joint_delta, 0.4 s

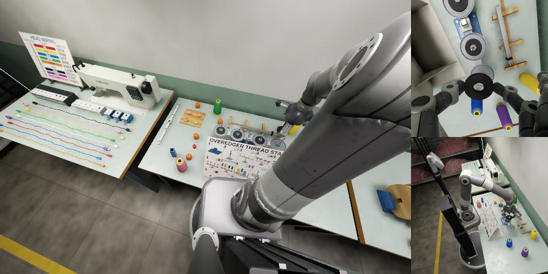R joints 17 8 -13 122 -13 57 -14, 436 -204 983, 2 -1 -100, 84 -54 3, 50, tips 0 -39 176, 30 110 168, 0 35 178, -30 109 168. Torso joints 715. Base. Camera 7 163 1568, 51 4 -86, 9 -100 0

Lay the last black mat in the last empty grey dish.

R538553484497537442452484t500507499i500487506m500491498r500489506 B500500500
